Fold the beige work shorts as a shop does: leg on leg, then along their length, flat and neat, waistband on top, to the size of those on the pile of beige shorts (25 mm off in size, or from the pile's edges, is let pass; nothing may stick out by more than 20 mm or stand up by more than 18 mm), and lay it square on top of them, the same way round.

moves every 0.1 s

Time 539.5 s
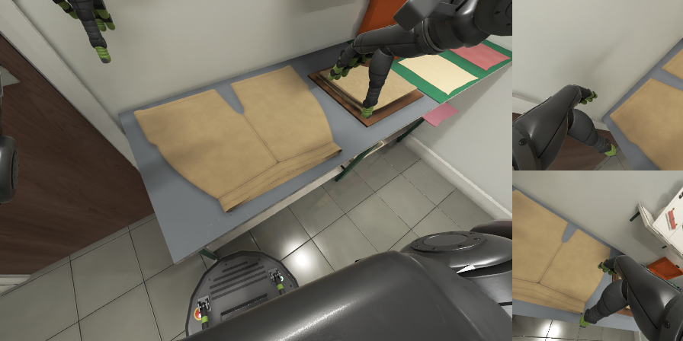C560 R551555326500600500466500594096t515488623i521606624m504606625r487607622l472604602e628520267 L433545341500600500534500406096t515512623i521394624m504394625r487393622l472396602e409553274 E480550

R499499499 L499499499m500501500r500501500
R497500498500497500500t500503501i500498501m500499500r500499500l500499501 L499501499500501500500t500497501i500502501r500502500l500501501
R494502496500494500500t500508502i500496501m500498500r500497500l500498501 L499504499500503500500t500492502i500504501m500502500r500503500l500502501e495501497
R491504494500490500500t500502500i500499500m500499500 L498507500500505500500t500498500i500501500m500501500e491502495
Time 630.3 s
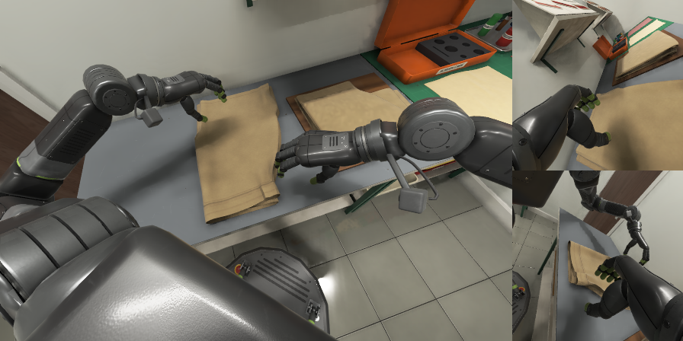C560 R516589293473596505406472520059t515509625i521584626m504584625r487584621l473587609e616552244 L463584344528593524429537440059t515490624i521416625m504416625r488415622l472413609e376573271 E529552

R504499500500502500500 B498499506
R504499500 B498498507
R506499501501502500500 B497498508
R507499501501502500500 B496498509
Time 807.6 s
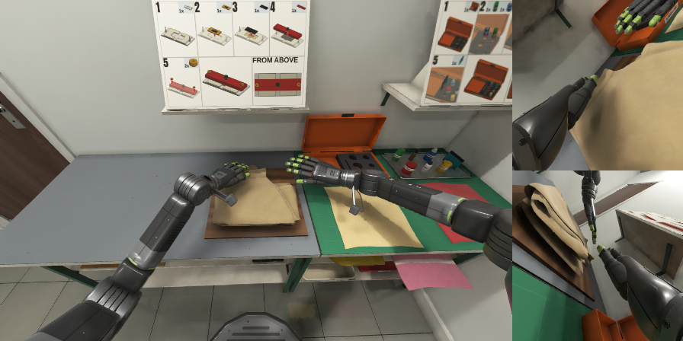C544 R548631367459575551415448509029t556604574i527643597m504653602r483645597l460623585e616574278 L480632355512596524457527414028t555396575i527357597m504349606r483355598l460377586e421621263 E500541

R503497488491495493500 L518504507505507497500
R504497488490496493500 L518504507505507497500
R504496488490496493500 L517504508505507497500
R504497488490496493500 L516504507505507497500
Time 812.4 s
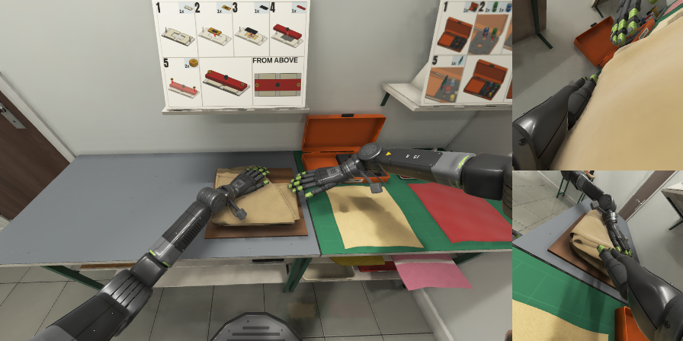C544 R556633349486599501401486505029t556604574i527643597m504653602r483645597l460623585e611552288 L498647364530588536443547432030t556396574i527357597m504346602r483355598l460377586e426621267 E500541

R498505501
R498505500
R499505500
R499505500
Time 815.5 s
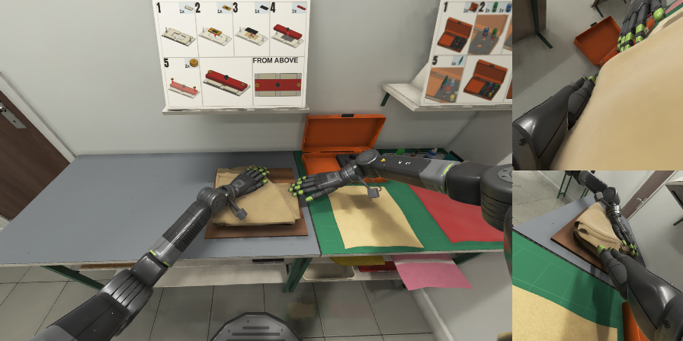C544 R558641350485599500401485505031t556604574i527644596m505656599r483645597l460623585e609558290 L498647364530589535443546432028t550395575i527357597m504346602r483355598l460377586e427621267 E500541

R507502502m498490511 Lt501500500
R507502501i500499502 Lt500499500
R506502501m498489511 Lt500499500
R505502501i500499501m498489511 Lt501501500
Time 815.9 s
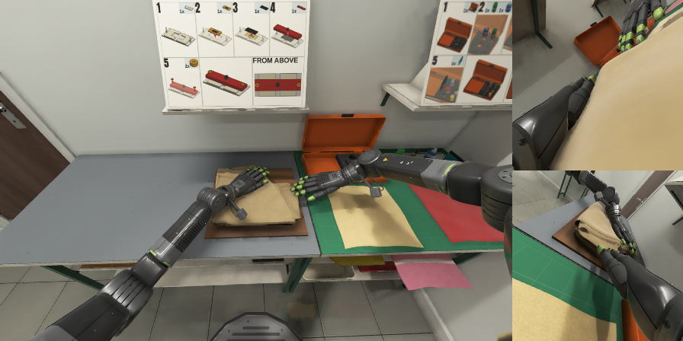C544 R560641351485599500401485505030t556604574i527644597m504655600r483645598l460623585e609558290 L498647364530589535443546432028t551394574i527357597m504346602r483355597l460377586e427621267 E500541

Rm499489511 Lt499500500
Lt499501500
Ri500499500 Lt503502501
Ri500500499
Ri500503495m499489511
Ri500500498 Lt502501500
Ri500504493 Lt499500500
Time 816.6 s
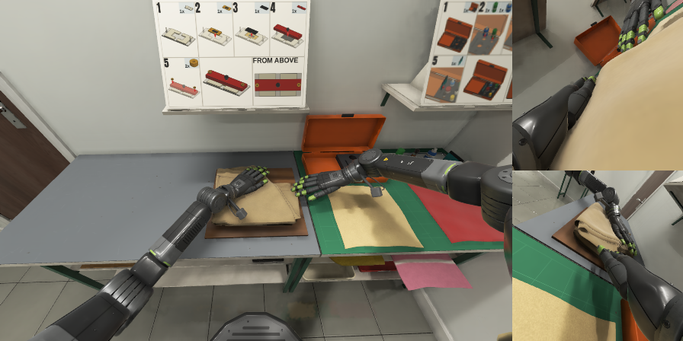C544 R560640351485599500401485504028t556604574i527641600m504654601r483645598l460623585e609558290 L498647364530589535444546432029t551395574i527357597m504346602r483355597l460377586e427621267 E500541

R502501500i500504492
R502499500i500501495 Lt502500500
R501496500i500501497
R500493499i500499502
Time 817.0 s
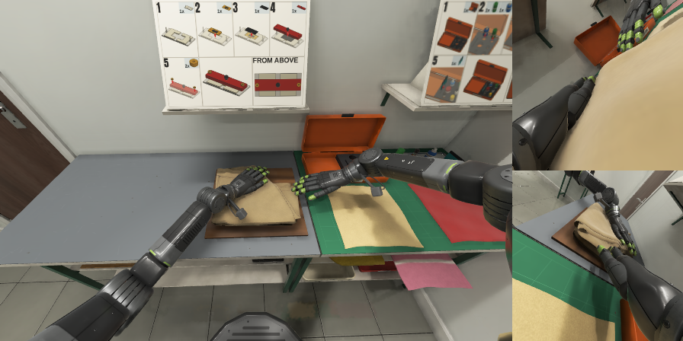C544 R560639351485599500401485505028t556604574i527643595m504651604r483645598l460623585e609557290 L498647364530589535444546432028t551395574i527357597m504346602r483355597l460377586e427621267 E500541

R500491499m499492508
R499490499 Lt500501501
R498490500i500500501m500498502
R498491500i500501500m500503497
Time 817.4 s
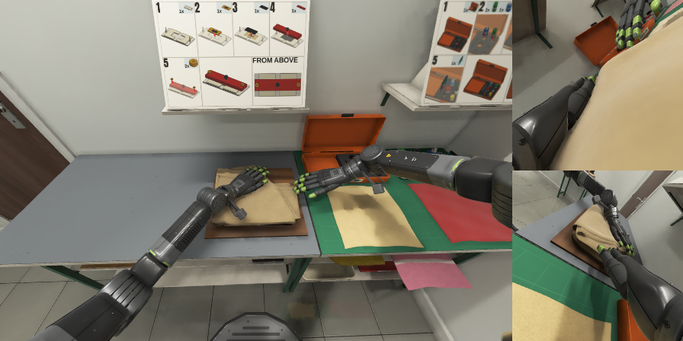C544 R560636351487599500401487505024t556604574i526643597m503644611r483645598l460623585e610555289 L498647364530589535444546432028t550395574i527357597m504346602r483355597l460377586e426621267 E500541

R499492498500502501500m501507493
R500493496501504503500m501508492 Lt501500500
R501492494501505506500
R501493492501506508500i500500499m500503497
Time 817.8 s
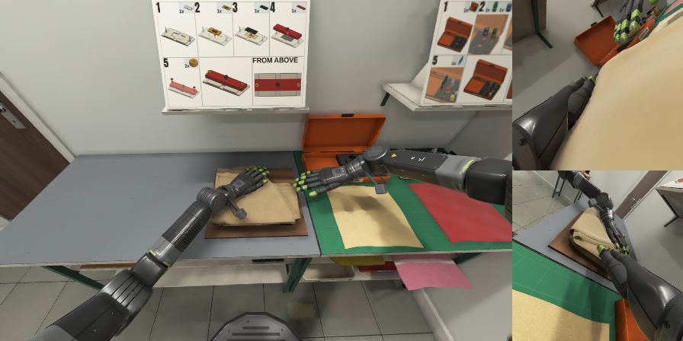C544 R560633349483599502402483509029t556604574i526644597m504652603r483645598l460623585e613554286 L498647364530589535444546432028t550395574i527357597m504346602r483355597l460377586e426621267 E500541

R501493492501507509500 Lt501501500
R501494493502508509500i501500500
R500496494502509510500
R500498496504509510500i500500501
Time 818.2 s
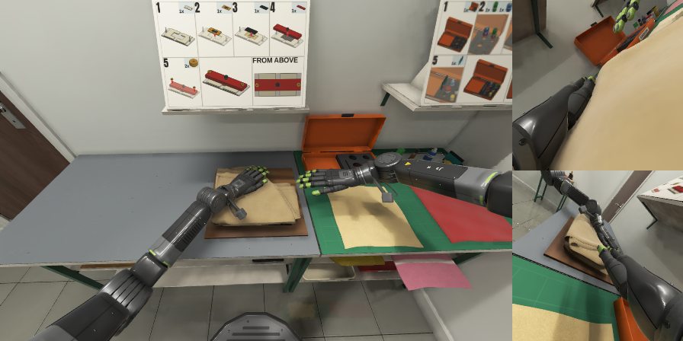C544 R560631347471595506407470519030t556604574i527644596m504654602r483645598l460623585e619556279 L498647364530589535444546432028t549395574i527357597m504346602r483355597l460377586e426621267 E500541

R499499498505510510500
R497500499507510509500
R496500499507510509500i500501498
R495501500507510508500
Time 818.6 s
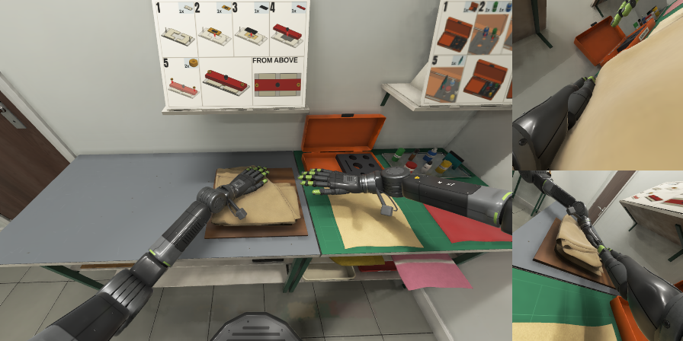C544 R559631347460590519415456528030t556604574i527644597m504654602r483645598l460623585e624561272 L498647364530589535444546432028t549395574i527357597m504346602r483355597l460377586e426621267 E500541

R494501501507510508500
R493502501507509508500i500501498
R492503502507508507500i500501498
R492503503507508507500i500502497 Lt502501501
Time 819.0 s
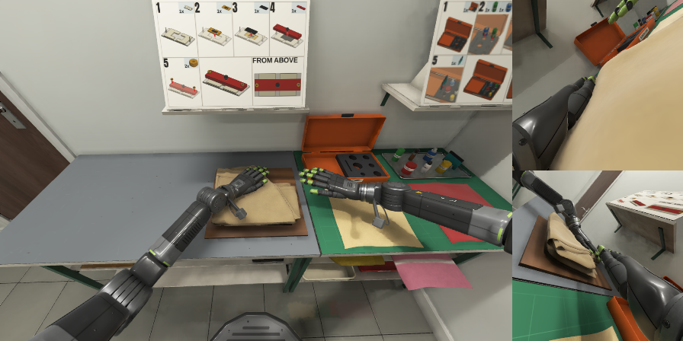C544 R556632348454583532424445534028t556604574i526642599m504654602r483645598l460623585e626568267 L498647364530589535444546432028t549395574i527357597m504346602r483355597l460377586e426621267 E500541

R492503503506507506500i500502497
R494503503505506505500
R495502503503504504500
hold
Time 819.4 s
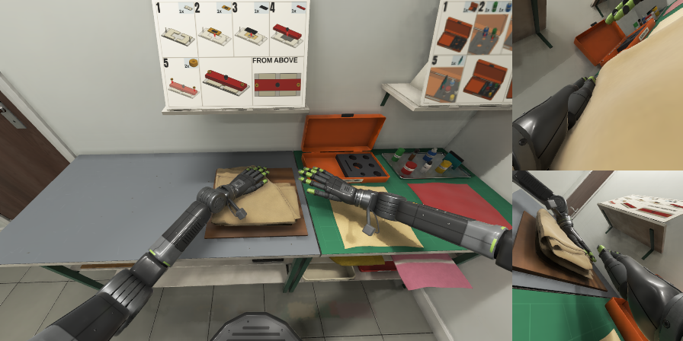C544 R554633350451577541431437536028t556604574i526641600m504654602r483645598l460623585e626575264 L498647364530589535444546432028t550395574i527357597m504346602r483355597l460377586e426621267 E500541

hold
Lt502500500
hold
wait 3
R500500501
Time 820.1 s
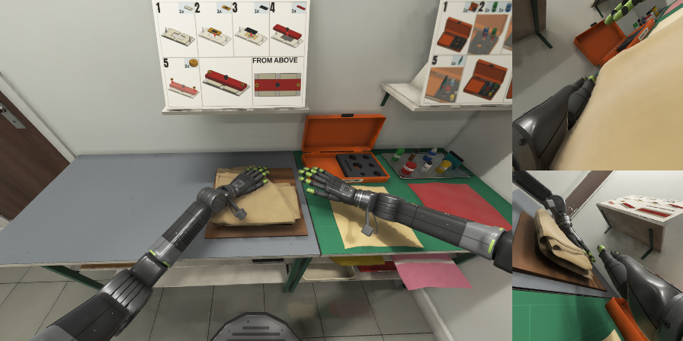C544 R554633350451576542432436536028t556604574i526641600m504654602r483645598l460623585e626575264 L498647364530589535443546432028t551395574i527357597m504346602r483355597l460377586e426621267 E500541

hold
R499500500
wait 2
L499499500
L499498499
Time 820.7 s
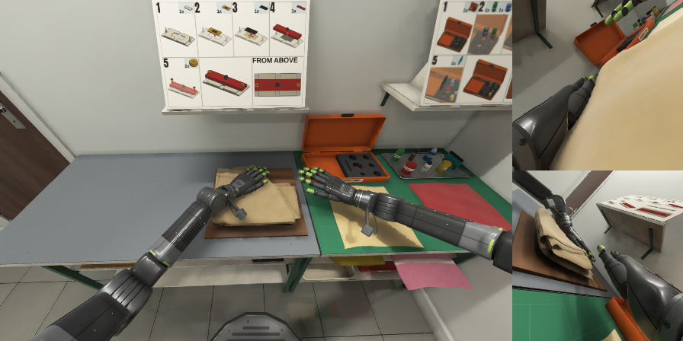C544 R554633350451576542432436536028t556604574i526641600m504654602r483645598l460623585e626575264 L498647364530589535443546432028t551395574i527357597m504346602r483355597l460377586e426621267 E500541

L499495499
L499491499
L499486499
L499485500502500500500t502500500
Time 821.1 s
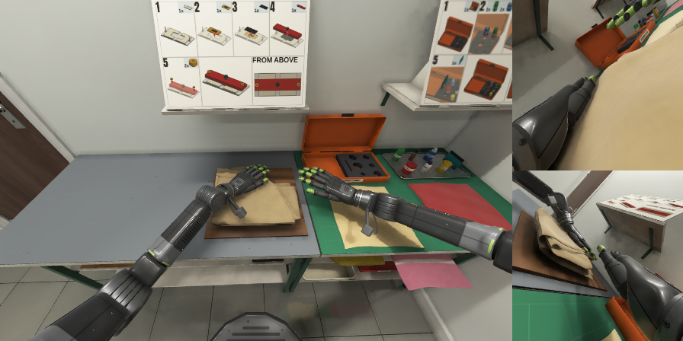C544 R554633350451576542432436536028t556604574i526641600m504654602r483645598l460623585e626575263 L498644364530589536443546432028t551395574i527357597m504346602r483355598l460377586e426621266 E500541

L499486499t503501500
L499488498t503501500
L495490494500501499500
L490492488
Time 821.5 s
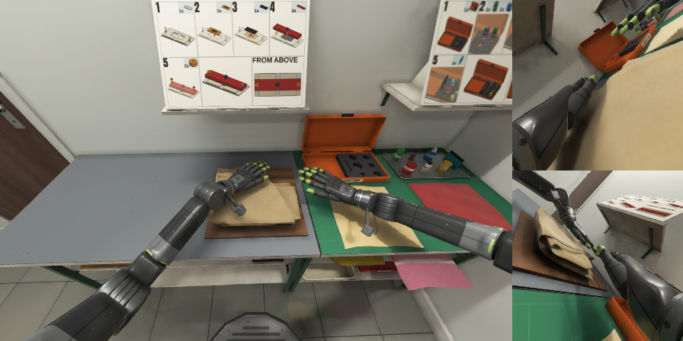C544 R554633350451576542432436536028t556604574i526641600m504654602r483645598l460623585e626575263 L497639363530588537443547433029t555396574i527357597m504346602r483355598l460377586e425620266 E500541

L486493483501502499500t501500500
L484493481501502499500
L481492481501502499500
L480493480501502499500t501500500
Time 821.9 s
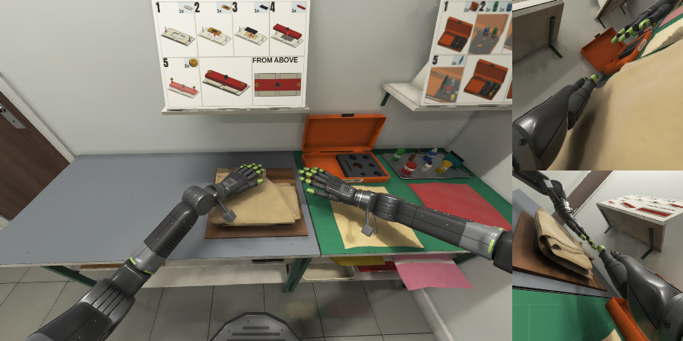C544 R554633350451576542432436536028t556604574i526641600m504654602r483645598l460623585e626575263 L491637356532587537442549435030t556396574i527357597m504346602r483355598l460377586e417621261 E500541

L477493480501503498500
L476494480501503498500t499500500
L473494481501503499500t497499500
L473496481501503499500t496499500
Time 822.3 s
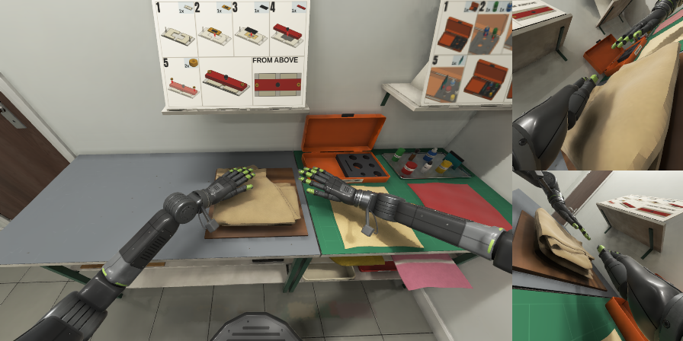C544 R554633350451576542432436536028t556604574i526641600m504654602r483645598l460623585e626575263 L482634348535586537441551438030t556396574i527357597m504346602r483355598l460377586e405618254 E500541

L472497483501503498500t499499500
L471498485502503498500
L470499488503503499500
L471501489505503499500
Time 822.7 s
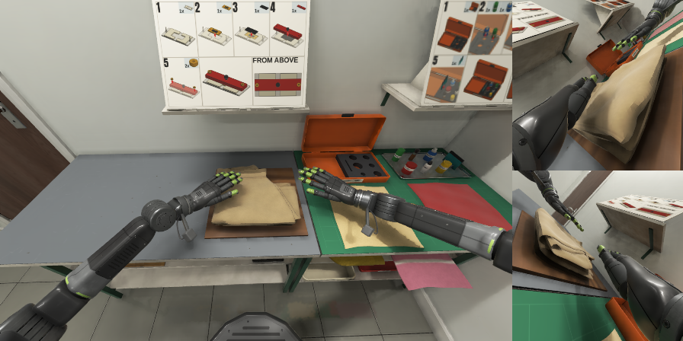C544 R554633350451576542432436536028t556604574i526641600m504654602r483645598l460623585e626575264 L471633342538584539439554442029t555396574i527357597m504346602r483355598l460377586e392611248 E500541

L471502490506502499500
L471504491505501499500e479484483
L471505493505501499500e487491482
L472506494505501498500e496501480
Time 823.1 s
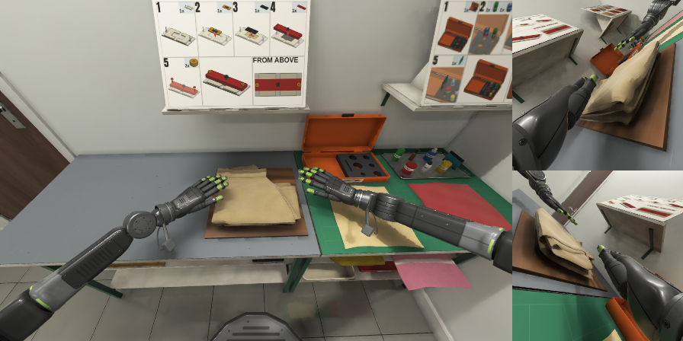C544 R554633350451576542432436536028t556604574i526641600m504654602r483645598l460623585e626575264 L460635339540580544439559448029t555396574i527357597m504346602r483355598l460377586e384604241 E500541

L473506496505501499500e503508479
L475506497505501499500e507512481
L478505498505501499500
R500499500 L481505499504501499500
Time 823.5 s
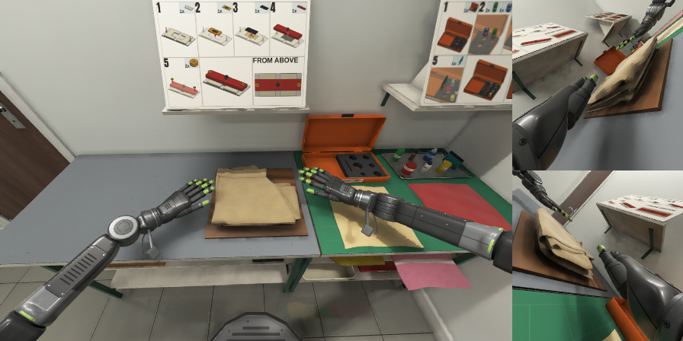C544 R554633350451576542432436536028t556604574i526641600m504654602r483645598l460623585e626575264 L449637338542576549439564453029t555396574i527357597m504346602r483355598l460377586e386608233 E500541

L489503500
L496501500
hold
hold
hold
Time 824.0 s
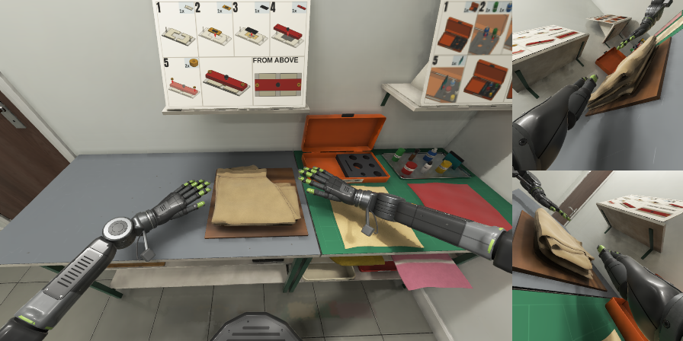C544 R554633350451576542432436536028t556604574i526641600m504654602r483645598l460623585e626575264 L447638338543575550439565454029t555396574i527357597m504346602r483355598l460377586e387610232 E500541

hold
hold
L500500500
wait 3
R501497497500499497500
R502495494499498495500
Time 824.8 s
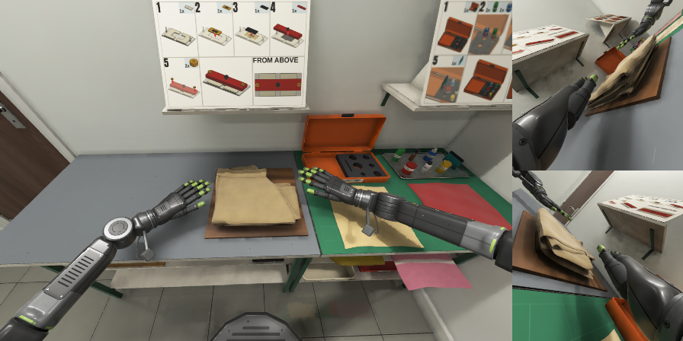C544 R554633349452578541430438536028t556604574i526641600m504654602r483645598l460623585e626574264 L447638338542575550439565454029t555396574i527357597m504346602r483355598l460377586e387610232 E500541

R503494492499496494500
R503494490498495493500
R504493490498495492500
R504493490498495491500
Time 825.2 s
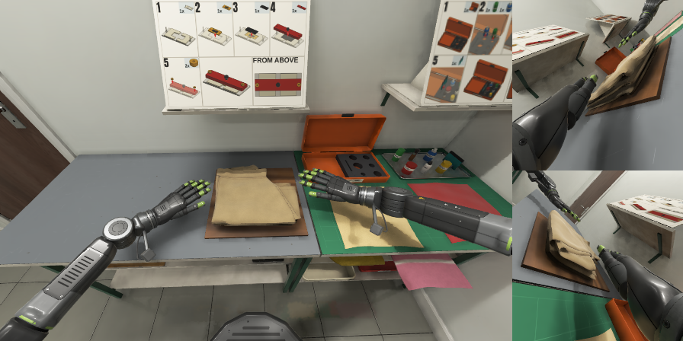C544 R556631345458583537422446533028t556604574i526641600m504654602r483645598l460623585e628568263 L447638338542575550439565454029t555396574i527357597m504346602r483355598l460377586e387610232 E500541

R503494490498494490500
R503494490498494490500
R503494490498494489500
R502495491497494489500
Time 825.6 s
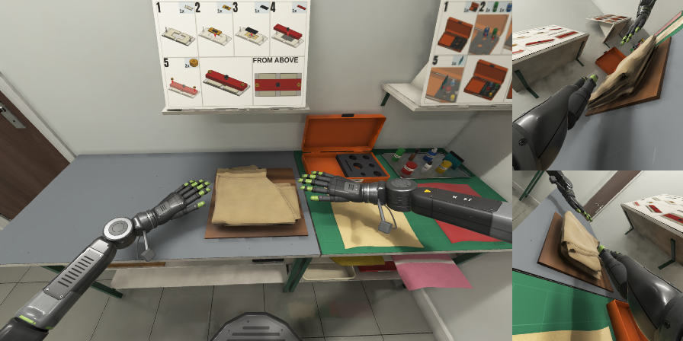C544 R558629341468589531413459527028t556604574i526641600m504654602r483645598l460623585e629560264 L447638338542575550439565454029t555396574i527357597m504346602r483355598l460377586e387610232 E500541

R501495492497493489500
R500497494497493489500
R499498495499493489500
R497499495499493489500
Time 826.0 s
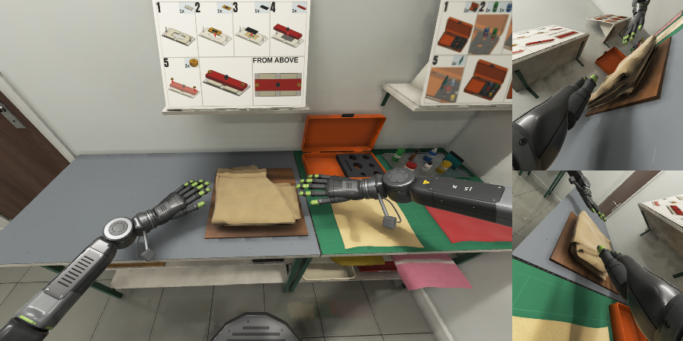C544 R558628339479594527405474519028t556604574i526641600m504654602r483645598l460623585e628552267 L447638338542575550439565454029t555396574i527357597m504346602r483355598l460377586e387610232 E500541

R498499495500493489500
R498499496500493489500e494489509
R498500497501494490500e495492507
R498501497501494491500e495494507
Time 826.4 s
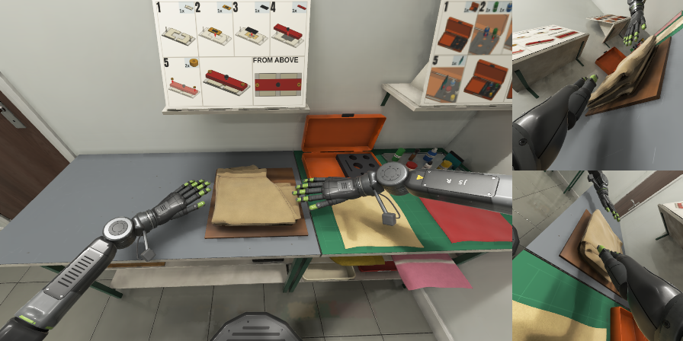C544 R558629337491596526401488510028t556604574i526641600m504654602r483645598l460623585e626547271 L447638338542575550439565454029t555396574i527357597m504346602r483355598l460377586e387610232 E500541

R498501498500495492500
R498502498500495492500e494494508
R498501499500496493500
R499501499500496494500e497498504
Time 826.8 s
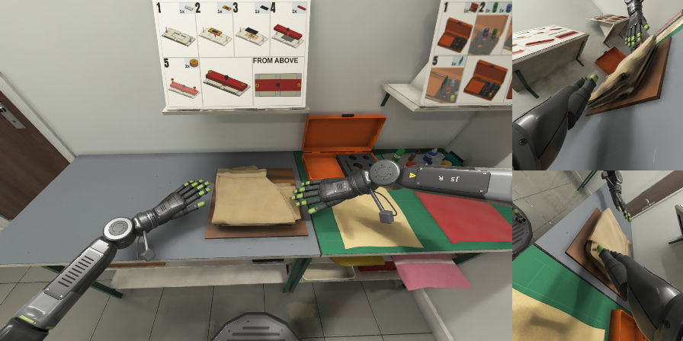C544 R557630337499597526400498504028t556604574i526641600m504654602r483645598l460623585e623544274 L447638338542575550439565454029t555396574i527357597m504346602r483355598l460377586e388610232 E500541

hold
hold
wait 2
R498500500
R497500500498500500500e499504502
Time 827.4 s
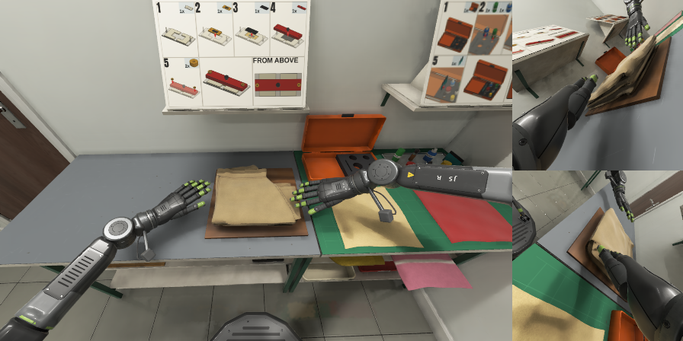C544 R557630337501597526400500502028t556604574i526641600m504654602r483645598l460623585e623544275 L447638338543575550439565454029t555396574i527357597m504346602r483355598l460377586e387610232 E500541

R497500499497500500500e499505502
R498500499497500500500e499505502
R498501500497500500500e498502503
R498502500496500500500e496504506
